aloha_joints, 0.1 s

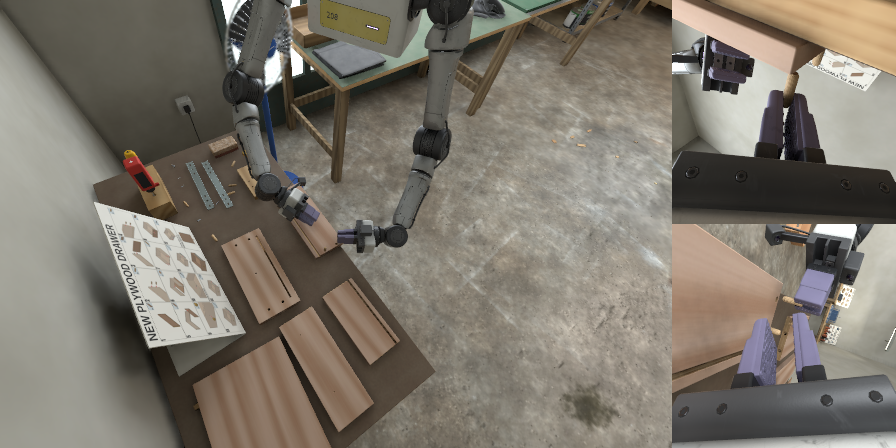R joints 37 13 -72 59 120 -41 -21, 478 71 851, -3 90 -42, -28 40 87, 19. L joints 10 15 -11 55 122 -65 -119, 493 182 841, 47 -88 1, 88 47 0, 6. Torso joints 504. Base. Camera 962 342 1700, -50 -19 -85, -43 90 5
[0.173, 0.263, -0.191, 0.967, 2.133, -1.140, -2.084, 0.07, 0.646, 0.220, -1.257, 1.029, 2.095, -0.708, -0.370, 0.20, 0.504, 0.000, 0.000, 0.000]

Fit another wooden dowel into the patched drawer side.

[0.176, 0.260, -0.194, 0.965, 2.128, -1.134, -2.083, 0.00, 0.646, 0.221, -1.257, 1.029, 2.095, -0.708, -0.371, 0.20, 0.504, 0.000, 0.000, 0.000]
